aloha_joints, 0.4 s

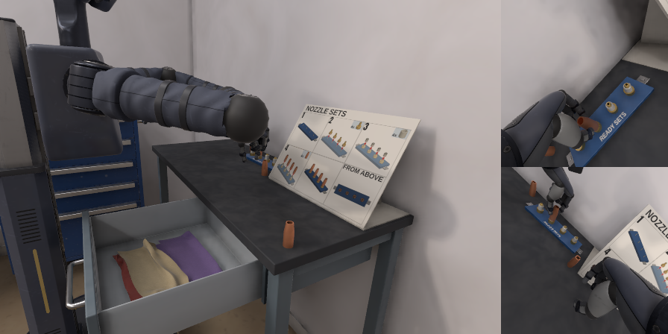R joints 79 50 -82 122 49 -79 68, 515 -153 892, 0 0 -100, 100 10 0, 21, tips 15 22 124, 15 72 126, 7 43 73, -10 40 66, -21 39 60. L joints 95 19 -110 70 75 -45 45, 697 58 864, 0 -1 -100, -96 30 0, 8, tips 16 -30 124, 16 -62 125, 7 -45 63, -10 -43 56, -22 -42 51. Torso joints 614. Base. Camera 4 -938 1147, 52 80 -30, 84 -54 3
[1.662, 0.336, -1.917, 1.221, 1.314, -0.783, 0.783, 0.09, 0.016, -0.030, 0.124, 0.016, -0.062, 0.125, 0.007, -0.045, 0.063, -0.010, -0.043, 0.056, -0.022, -0.042, 0.051, 1.377, 0.868, -1.436, 2.126, 0.862, -1.371, 1.193, 0.22, 0.015, 0.022, 0.124, 0.015, 0.072, 0.126, 0.007, 0.043, 0.073, -0.010, 0.040, 0.066, -0.021, 0.039, 0.060, 0.614, 0.000, 0.000, 0.000]

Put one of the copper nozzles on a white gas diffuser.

[1.656, 0.334, -1.918, 1.218, 1.308, -0.778, 0.787, 0.00, 0.018, -0.049, 0.118, 0.018, -0.046, 0.120, 0.007, -0.045, 0.063, -0.011, -0.042, 0.057, -0.021, -0.042, 0.051, 1.377, 0.868, -1.436, 2.126, 0.862, -1.371, 1.193, 0.22, 0.015, 0.022, 0.124, 0.015, 0.071, 0.126, 0.007, 0.044, 0.074, -0.010, 0.040, 0.066, -0.021, 0.039, 0.060, 0.614, 0.000, 0.000, 0.000]
